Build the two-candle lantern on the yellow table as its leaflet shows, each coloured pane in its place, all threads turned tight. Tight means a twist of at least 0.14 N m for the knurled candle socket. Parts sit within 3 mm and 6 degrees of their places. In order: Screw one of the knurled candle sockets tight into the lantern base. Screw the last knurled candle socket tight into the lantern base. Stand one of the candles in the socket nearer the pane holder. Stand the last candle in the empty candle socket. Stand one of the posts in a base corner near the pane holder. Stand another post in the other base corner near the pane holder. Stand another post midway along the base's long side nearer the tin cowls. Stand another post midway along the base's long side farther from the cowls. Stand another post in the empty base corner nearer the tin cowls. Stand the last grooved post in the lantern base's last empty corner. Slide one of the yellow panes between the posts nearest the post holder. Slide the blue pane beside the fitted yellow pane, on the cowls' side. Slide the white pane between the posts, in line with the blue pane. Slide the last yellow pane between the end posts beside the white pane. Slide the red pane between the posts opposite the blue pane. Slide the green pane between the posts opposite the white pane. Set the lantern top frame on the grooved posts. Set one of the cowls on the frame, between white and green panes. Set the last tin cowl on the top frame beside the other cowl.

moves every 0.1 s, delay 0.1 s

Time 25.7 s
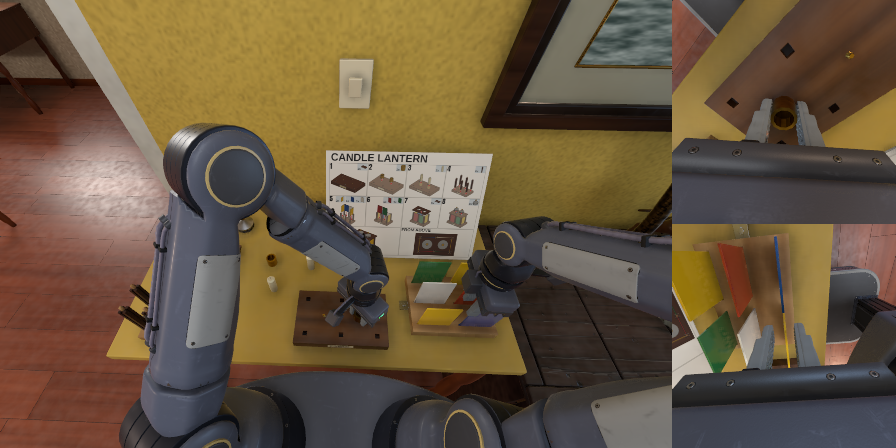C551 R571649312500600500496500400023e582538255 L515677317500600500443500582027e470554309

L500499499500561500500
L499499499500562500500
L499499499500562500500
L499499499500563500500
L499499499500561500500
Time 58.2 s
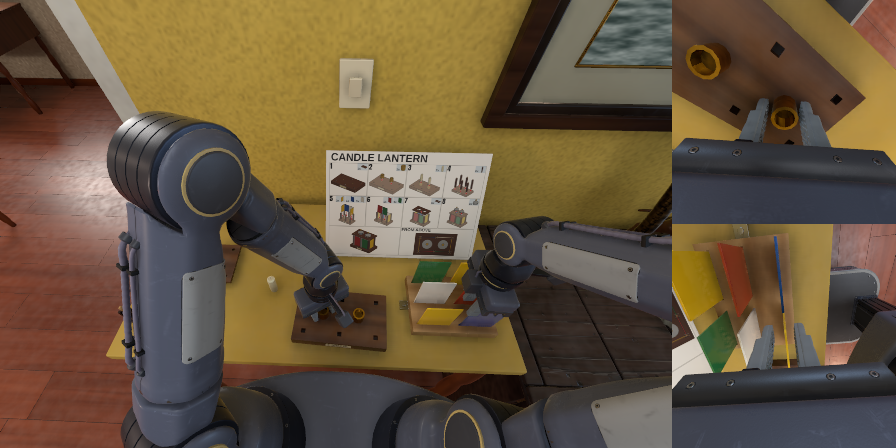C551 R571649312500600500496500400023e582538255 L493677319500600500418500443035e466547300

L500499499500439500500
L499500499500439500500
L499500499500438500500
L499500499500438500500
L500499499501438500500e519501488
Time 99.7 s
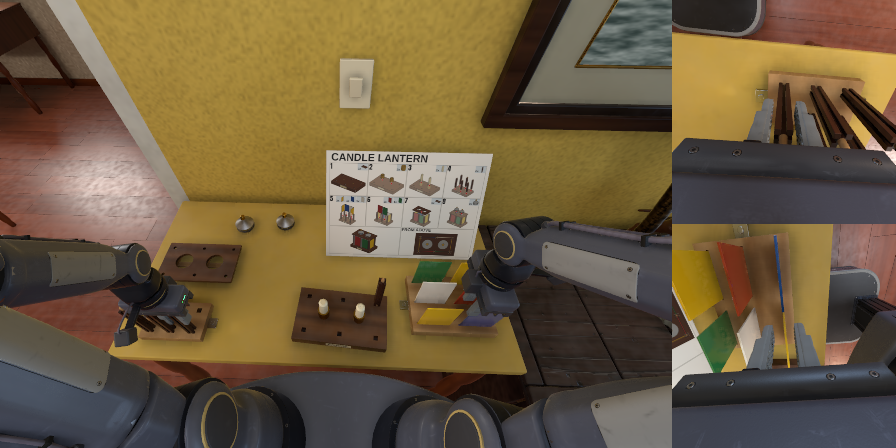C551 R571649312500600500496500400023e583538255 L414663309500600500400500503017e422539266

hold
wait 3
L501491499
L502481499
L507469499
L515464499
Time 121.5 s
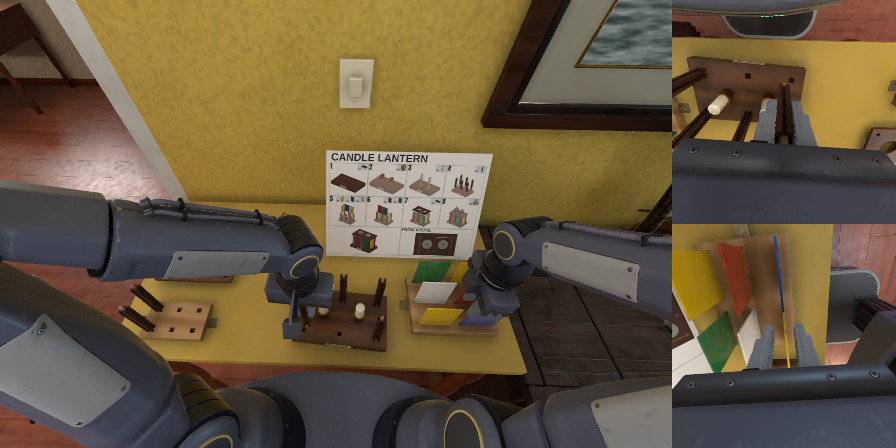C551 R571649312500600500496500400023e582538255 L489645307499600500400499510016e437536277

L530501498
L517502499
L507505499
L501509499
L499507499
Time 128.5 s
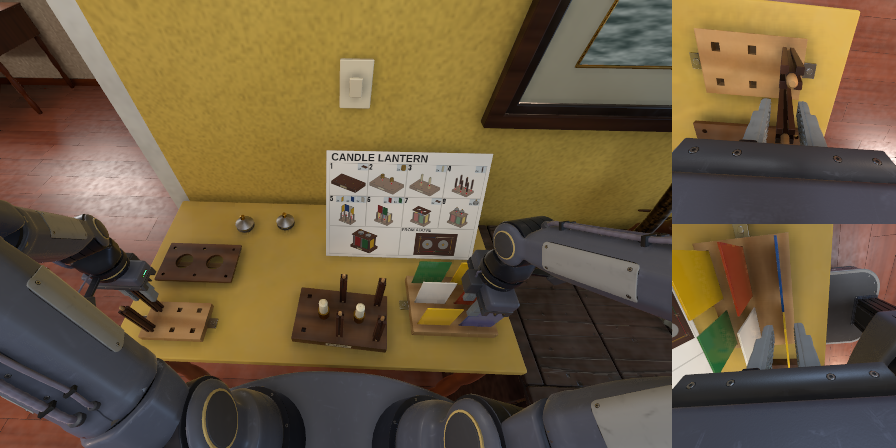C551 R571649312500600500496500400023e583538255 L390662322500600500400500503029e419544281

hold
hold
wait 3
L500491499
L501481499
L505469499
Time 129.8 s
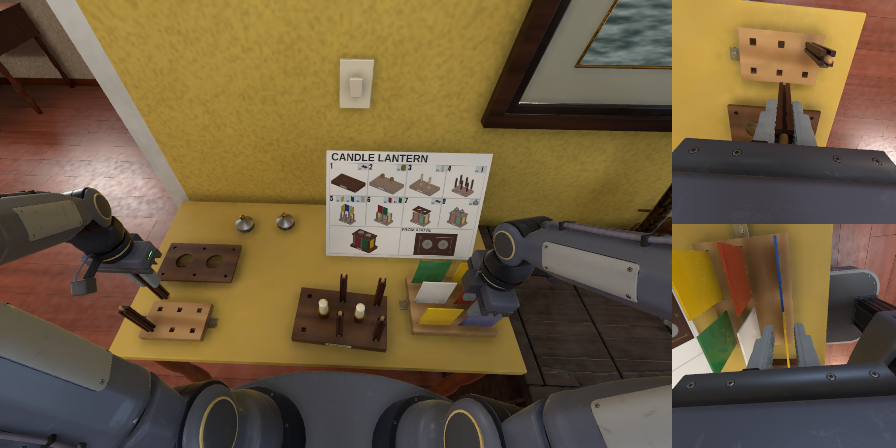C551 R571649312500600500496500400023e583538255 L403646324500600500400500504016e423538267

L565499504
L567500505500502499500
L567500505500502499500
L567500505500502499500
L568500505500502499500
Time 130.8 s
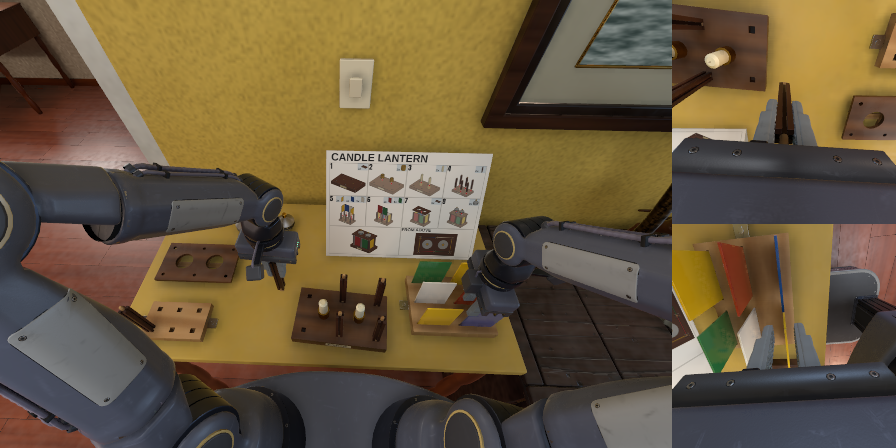C551 R571649312500600500496500400023e582538255 L471645330499600500401499511016e435537279

L533500502
L519502501
L508505500
L502509499500501500500
L499507499
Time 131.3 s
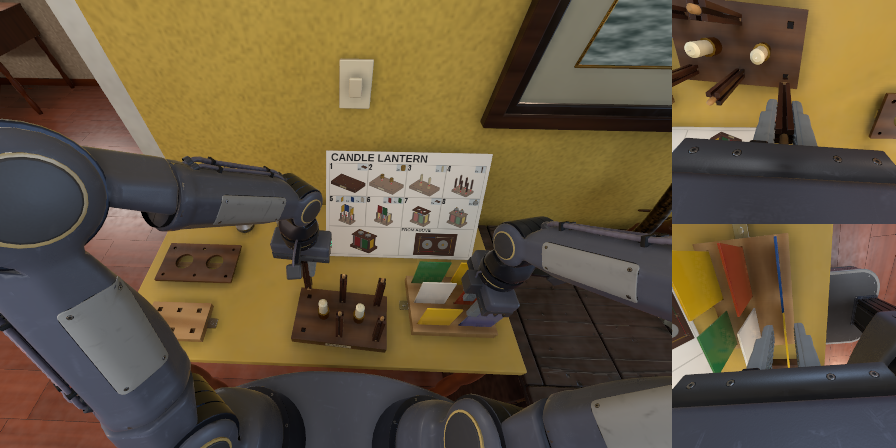C551 R571649312500600500496500400023e582538255 L484647331500600500401500511016e444538285

L499503500500500500500
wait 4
L499499499
hold
hold
L499500499
hold
hold
L499505499
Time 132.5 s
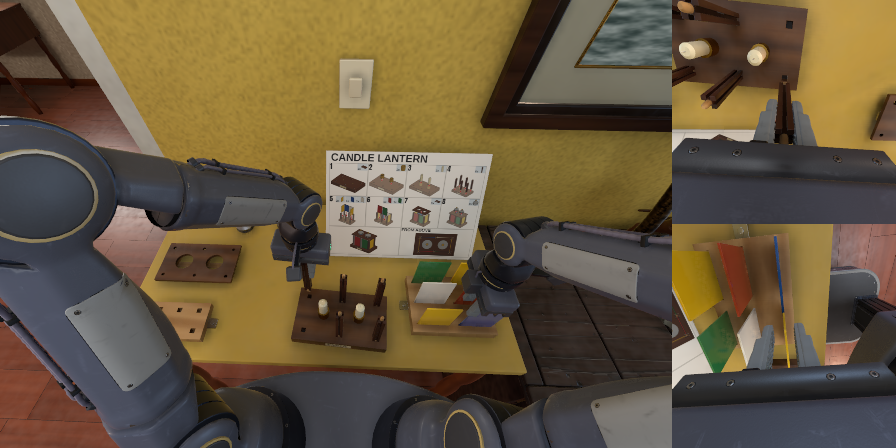C551 R571649312500600500496500400023e582538255 L484649331500600500401500511016e445538286

L499512499
L499517499
L499519499
L499517499
L499516499
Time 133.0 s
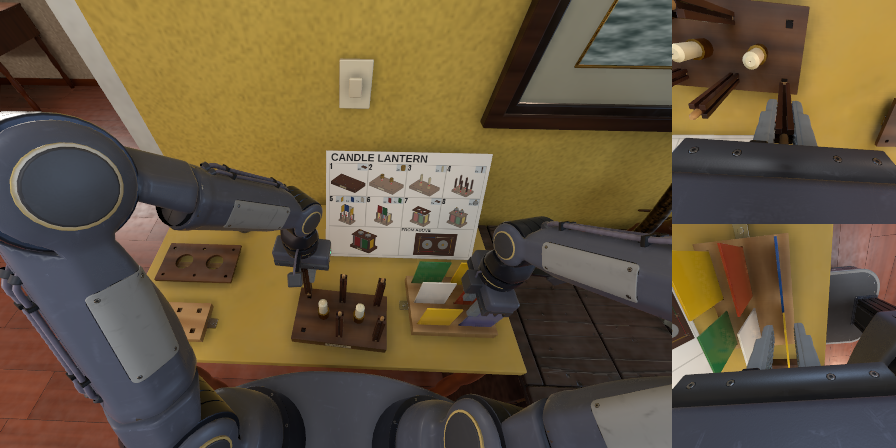C551 R571649312500600500496500400023e582538255 L484655331500600500401500511016e448540290

L500512499
L500510499
L500506499
hold
hold
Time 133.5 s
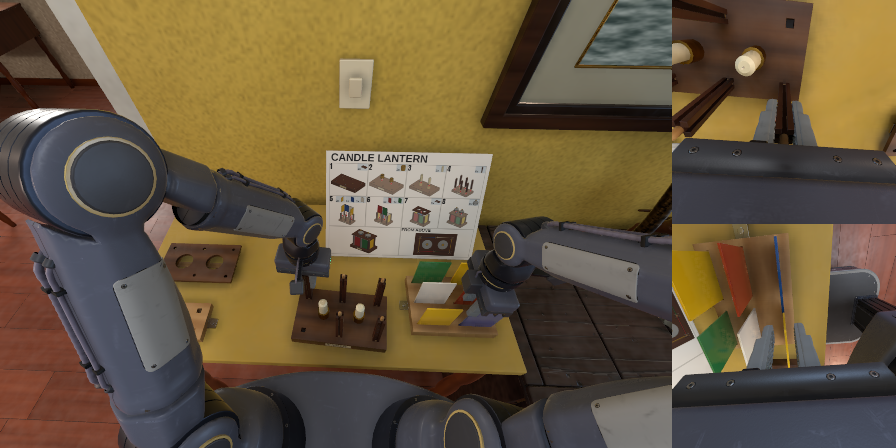C551 R571649312500600500496500400023e582538255 L484661331500600500401500511016e450542294

L499501499500500500514
hold
hold
hold
hold
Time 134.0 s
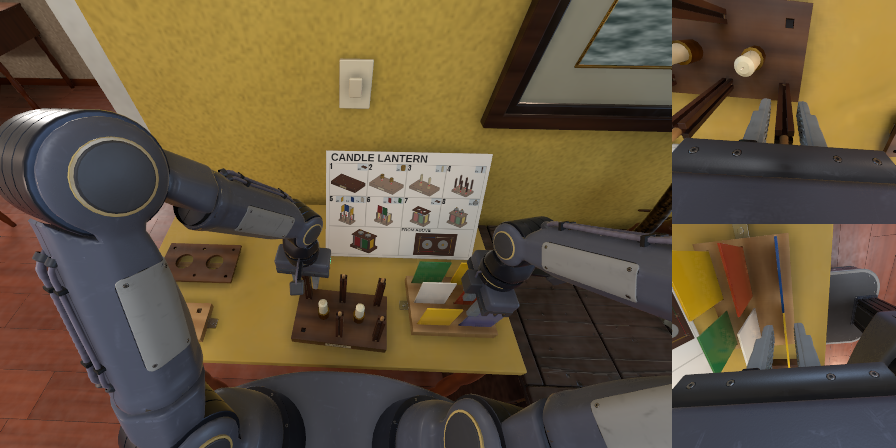C551 R571649312500600500496500400023e582538255 L484662331500600500401500511030e451542295

hold
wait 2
L500491500
L500481499
L499468498
L498459496
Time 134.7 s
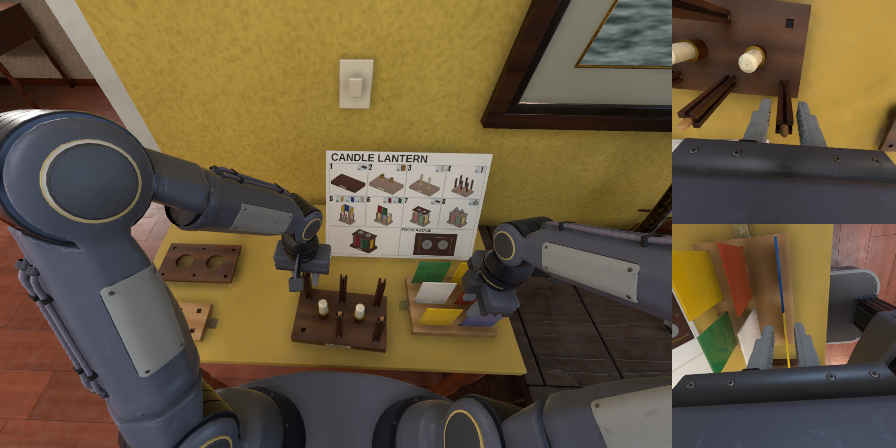C551 R571649312500600500496500400023e582538255 L484656331500600500401500511030e449541292

L492455489
L483458481
L469470475500499500500
L456483474
L446494477499499500500
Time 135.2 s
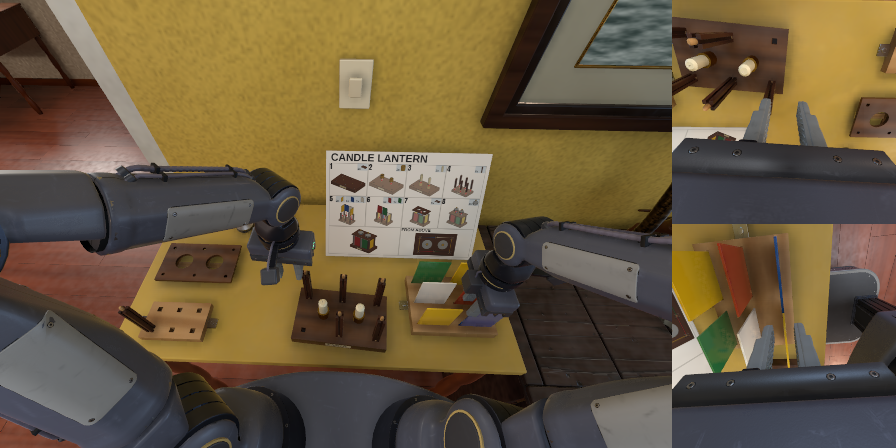C551 R571649312500600500496500400023e582538255 L475637323500600501401500510030e435536274

L440498480499499500500
L438500483500498501500
L436500486500498501500
L436500489500498501500
L436500491
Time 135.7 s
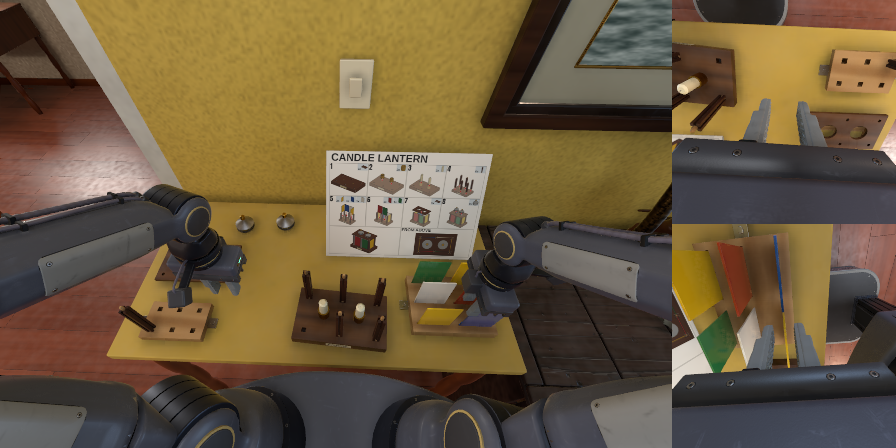C551 R571649312500600500496500400023e582538256 L443636314501600500400500508030e421538252

L436500493500498501500
L435500494
L436500496500498501500
L435501497
L441505497500499501500
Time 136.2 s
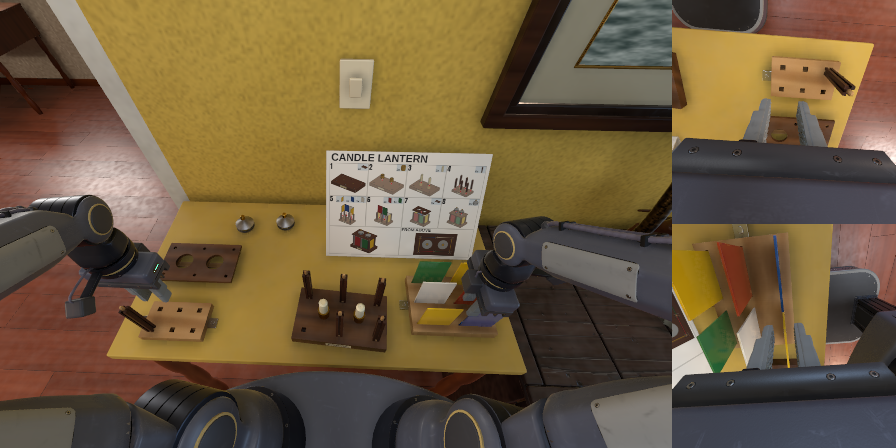C551 R571649312500600500496500400023e583538256 L410636311501600500400501504030e421539243

L448512498500499501500
L462525499
L475538499
L488545499
L495546499
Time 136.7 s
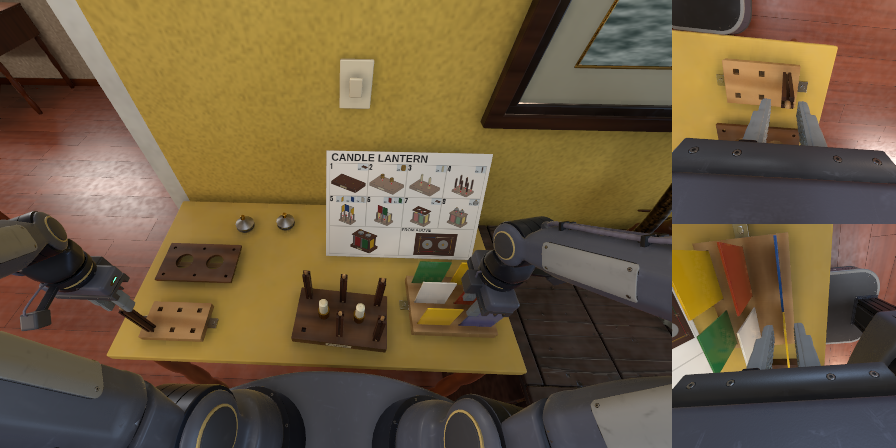C551 R571649312500600500496500400023e583538255 L390649310501600500400501504030e424537259

L499536500
L500525500
L500512499
hold
L501499499
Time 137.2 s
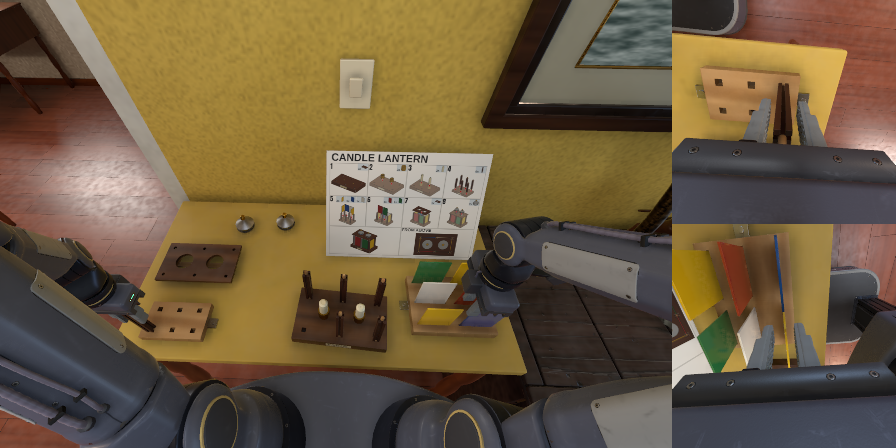C551 R571649312500600500496500400023e583538255 L389663310500600500400500503030e423541277

hold
L500499499500500500477
hold
hold
hold
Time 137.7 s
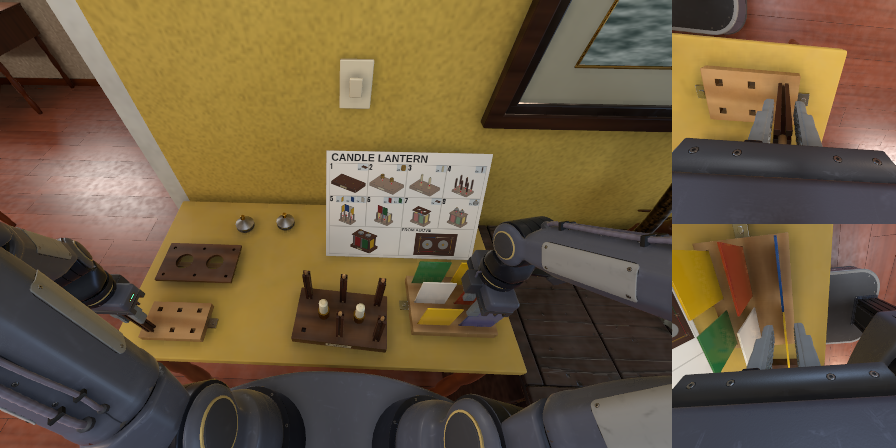C551 R571649312500600500496500400023e583538255 L389663310500600500400500504016e423541277

hold
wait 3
L501491499
L502482499
L506470500
L513465499
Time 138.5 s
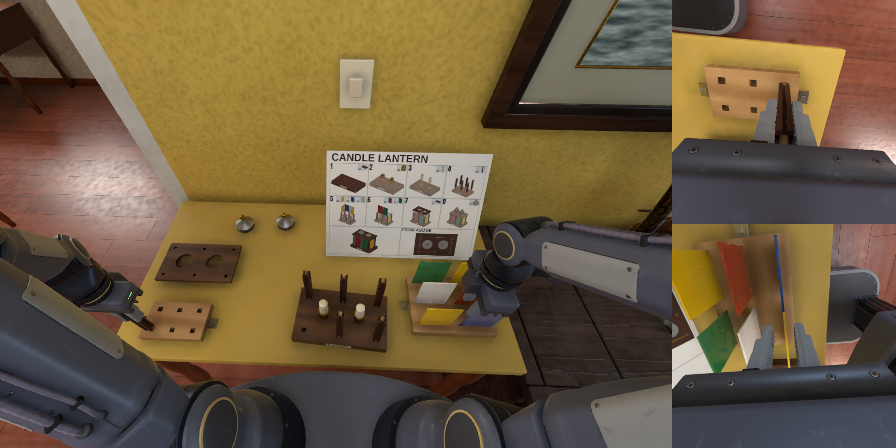C551 R571649312500600500496500400023e583538255 L390659310500600500400500504016e423539273

L527468498
L541476498
L554487498500501500500
L562495499500502500500
L564500498499502499500
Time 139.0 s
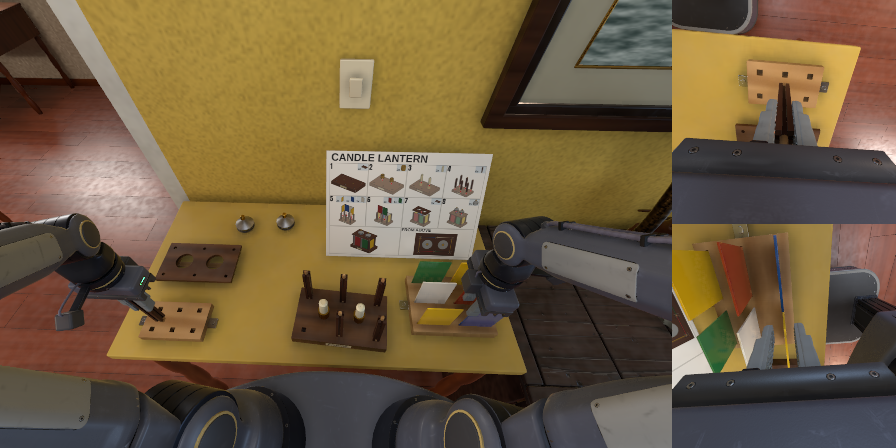C551 R571649312500600500496500400023e583538256 L406646310499600501400499504016e422538251

L566500499
L568500498500502499500
L566500498
L566500498500502499500
L567500499
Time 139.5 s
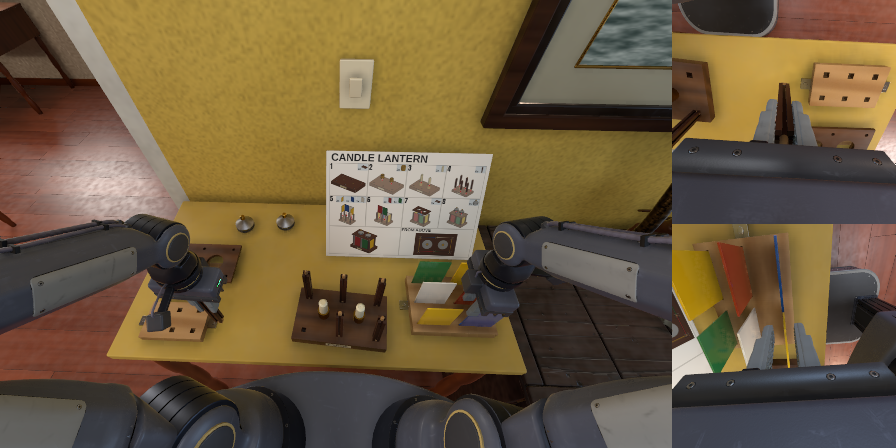C551 R571649312500600500496500400023e582538255 L439646310499600500400499507016e421538251

L567500499500502499500
L564500499
L557500498e529495528
L548500498499501498500
L533501499
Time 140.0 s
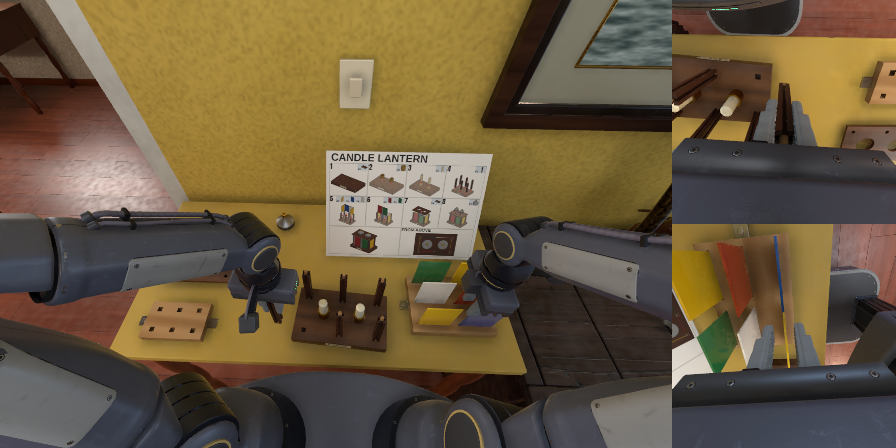C551 R571649312500600500496500400023e582538255 L472646309498600501401498510016e431536267

L519502500
L508506499
L502509499
L500507499
hold
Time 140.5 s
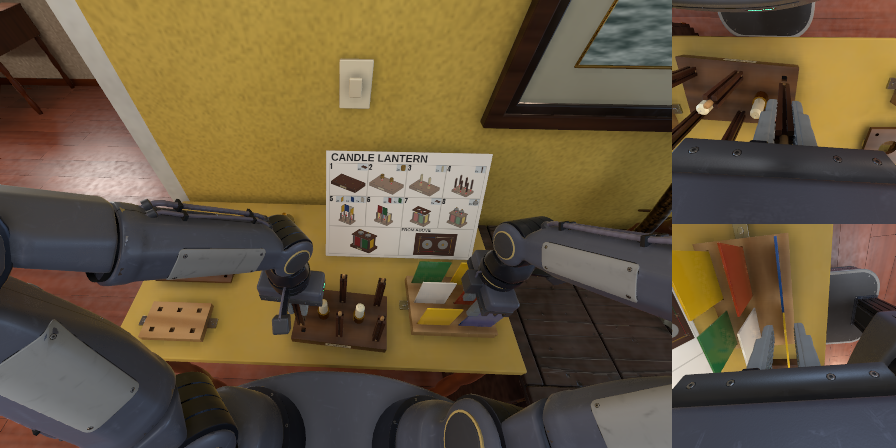C551 R571649312500600500496500400023e582538255 L482648309500600500401500511016e439535273

hold
hold
L499506500
L499512500
L499517500
L499519500
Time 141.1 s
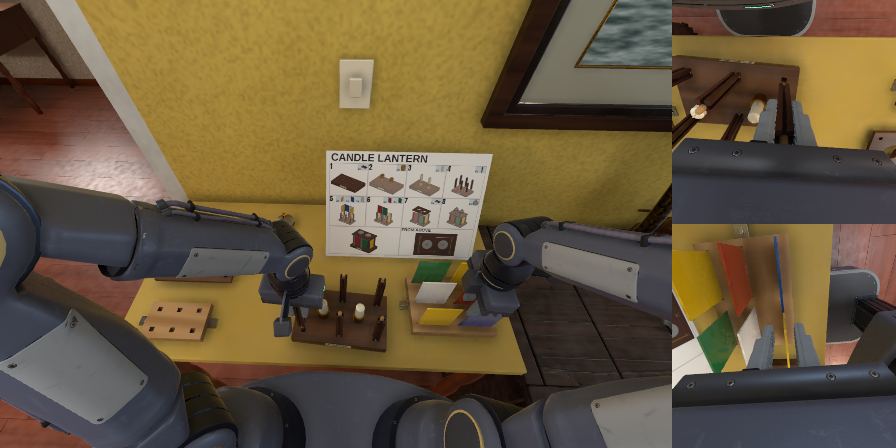C551 R571649312500600500496500400023e582538255 L482652309500600500401500511016e441535275

L499517500
L499515499
L500512499
L500510499501500500500
L500506499
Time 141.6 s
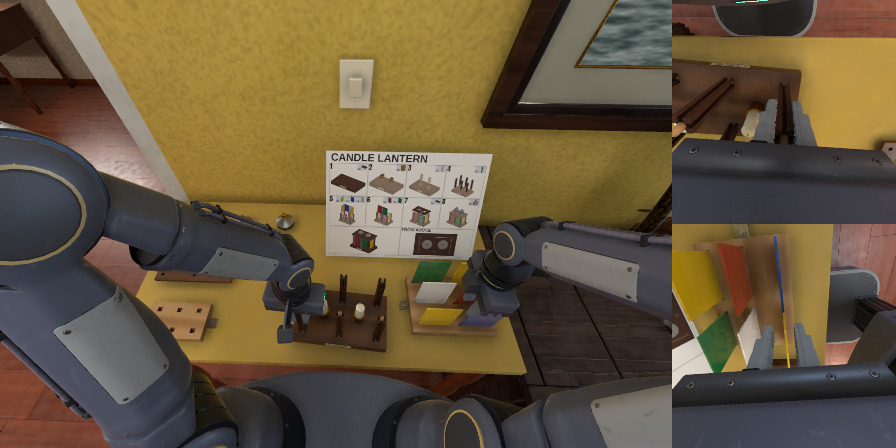C551 R571649312500600500496500400023e582538255 L481660310500600499401500511016e447537282

hold
hold
R492494499 L499501500500500500514
R484489500500499500500
R476491501
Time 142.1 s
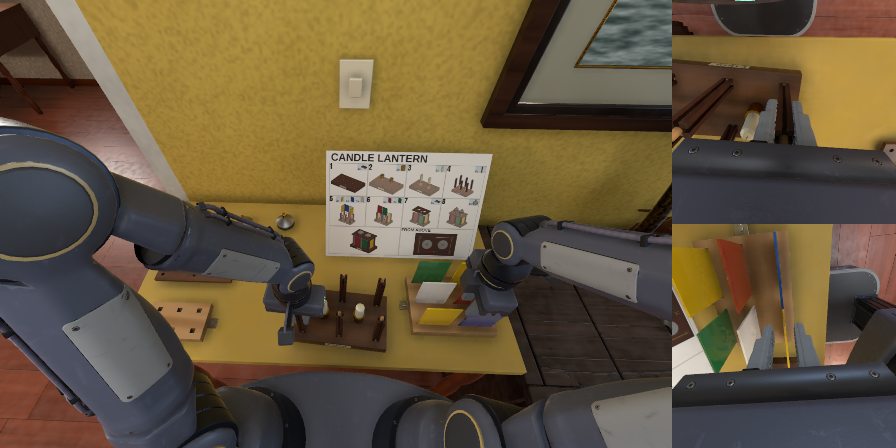C551 R569648312500600500496500400023e582538255 L481661310500600500401500511016e448537283

R473498501
R480506500 L500499499
R489510500
R496508499 L500499499
hold
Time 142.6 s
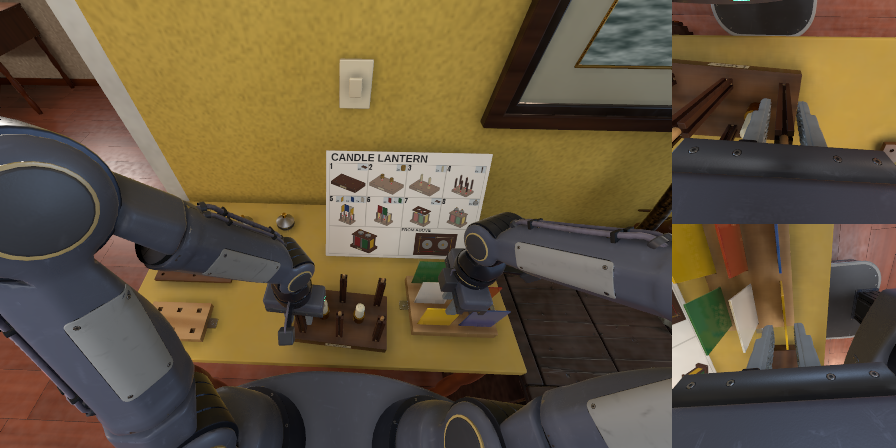C551 R560649313500600500497500400023e582538259 L481661310500600500401500511030e448537283

hold
hold
R499507500
R499516500
R500527500
R500532500501500499500
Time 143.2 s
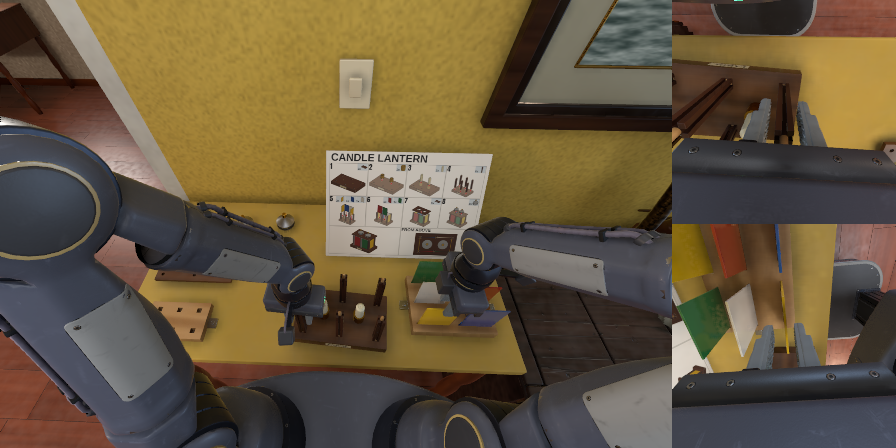C551 R560653313500600500497500400023e582538263 L481661310500600500401500511030e448537283

R500529500
R499521499
R499511499
hold
hold
